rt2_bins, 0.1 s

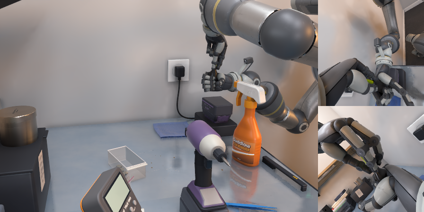R 581 273 204, -9 100 3, 99 9 8, 15, tips 13 4 104, 17 32 58, 5 30 57, -7 27 54, -18 27 52. L 578 213 243, 12 7 -99, -5 100 6, 8, tips 10 -28 106, 18 -47 106, 4 -50 104, -8 -34 53, -18 -33 48. Camera 229 1131 413, 50 -81 -30, -85 -52 0

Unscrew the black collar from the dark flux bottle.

0 128 128 128 128 128 128 202 128 128 128 128 128 128 128 128 128 128 128 128 128 128 128 128 128 128 128 128 135 255 128 128 128 128 128 128 128 128 128 128 128 128 128 128 128
